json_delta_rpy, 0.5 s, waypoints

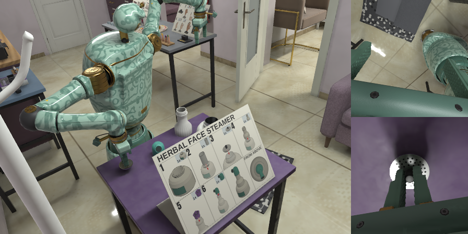R 332 -417 46, 0 0 -100, -83 56 0, 13. L 338 440 288, 0 0 -100, 0 -100 0, 110. Base. Camera 954 -1026 792, -42 72 -55, 89 44 -10

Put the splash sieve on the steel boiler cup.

{"right": {"position": {"x": 39.5, "y": 39.9, "z": 72.5}, "rotation": {"roll": 0.2, "pitch": 0.0, "yaw": 20.2}, "grip": 0.00}, "left": {"position": {"x": 0.0, "y": 0.2, "z": -0.2}}}
